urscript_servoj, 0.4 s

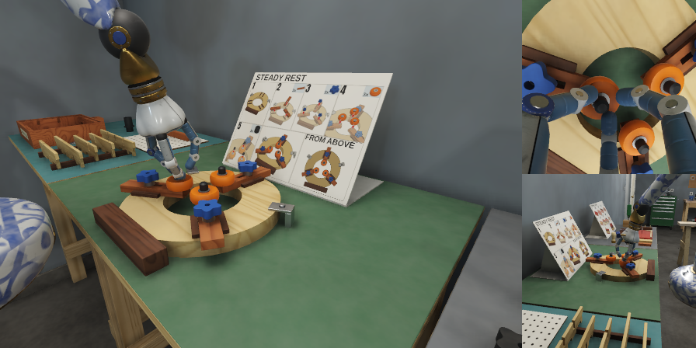R joints -31 14 -43 131 31 26 30, 456 -43 88, 28 1 -96, 39 -92 10, 23, tips 0 -22 146, 14 9 144, -18 10 146. Torso joints 536. Base. Camera 191 -551 279, 65 67 -35, 71 -70 -1
servoj([-0.5477, 0.2499, -0.7501, 2.2818, 0.5413, 0.4469, 0.5290])
rq_move(213)
set_thumb([0.000, -0.022, 0.146])
set_index([0.014, 0.009, 0.144])
set_middle([-0.018, 0.010, 0.146])
set_torso([0.536])
set_base([0.000, 0.000, 0.0000])

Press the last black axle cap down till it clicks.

servoj([-0.5576, 0.2430, -0.7597, 2.2795, 0.5264, 0.4535, 0.5433])
rq_move(196)
set_thumb([0.000, -0.025, 0.147])
set_index([0.021, 0.012, 0.147])
set_middle([-0.022, 0.013, 0.147])
set_base([0.000, 0.000, -0.0001])
